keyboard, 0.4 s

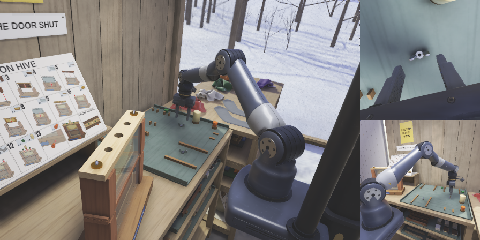R 66 567 1233, 0 100 0, 95 0 -32, 52. Base. Camera 639, 4 43 90, 100 -9 0

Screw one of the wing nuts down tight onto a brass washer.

> a2 f39 q1
